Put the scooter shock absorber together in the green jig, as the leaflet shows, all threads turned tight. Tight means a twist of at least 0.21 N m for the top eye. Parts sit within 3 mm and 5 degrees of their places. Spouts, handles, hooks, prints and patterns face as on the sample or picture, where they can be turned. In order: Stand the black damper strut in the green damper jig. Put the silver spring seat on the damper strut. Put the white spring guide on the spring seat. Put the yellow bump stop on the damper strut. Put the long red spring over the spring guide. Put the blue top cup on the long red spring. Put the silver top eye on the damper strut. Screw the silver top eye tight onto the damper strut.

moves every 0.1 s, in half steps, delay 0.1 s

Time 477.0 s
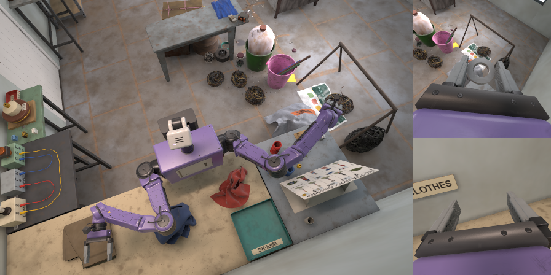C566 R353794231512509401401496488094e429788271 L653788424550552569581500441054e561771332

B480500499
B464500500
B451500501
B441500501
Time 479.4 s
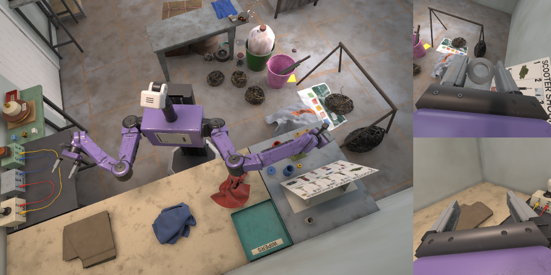C566 R282795335467509406406497533094e369788336 L636787376576551540547500412054e515772336

R503498497 L503502505
R503498497 L502500508
hold
L501500502
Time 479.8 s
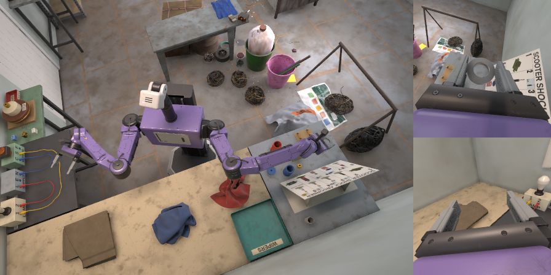C566 R280794339464509407407496535094e365788339 L635788370577552538544500410054e511772332

hold
hold
hold
hold
E503500
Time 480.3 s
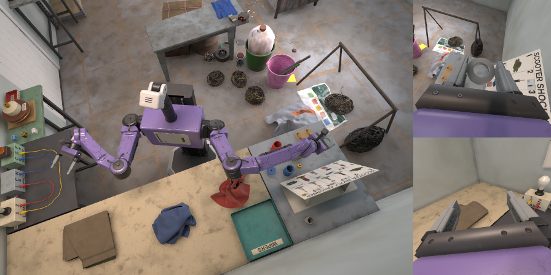C566 R280794339464509407407496535094e366788339 L635788371577551538544500410054e511772332

E517500
E542501
E574502
E607502
